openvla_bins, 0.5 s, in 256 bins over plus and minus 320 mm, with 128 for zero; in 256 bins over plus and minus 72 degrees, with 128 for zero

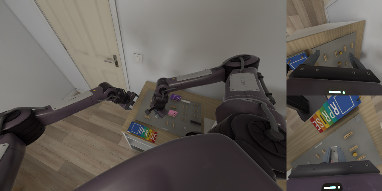R 98 144 685, 1 62 79, -63 -61 48, 19. L -70 52 710, 33 23 92, 53 -85 3, 96. Base. Head -26 52. Camera 754, 0 -62 -79

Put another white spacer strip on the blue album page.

78 152 119 128 105 99 0 127 93 147 161 156 131 224 128 128 128 128 128
